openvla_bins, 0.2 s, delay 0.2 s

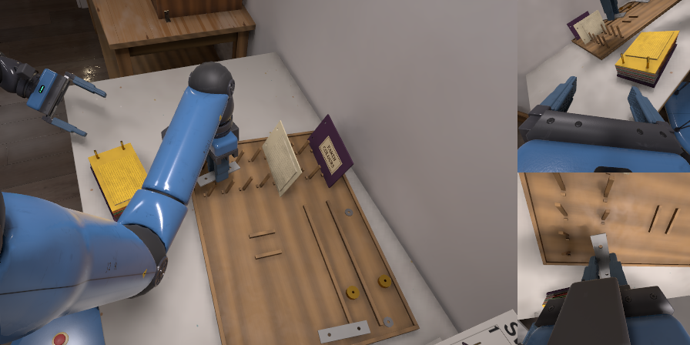R -89 -4 805, -3 66 75, 55 64 -54, 23. L -399 -142 879, 86 42 28, -41 91 -9, 94. Base. Camera 758, 11 -57 -81

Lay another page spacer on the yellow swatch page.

91 119 128 131 125 130 0 128 128 128 128 128 128 255 128 128 128
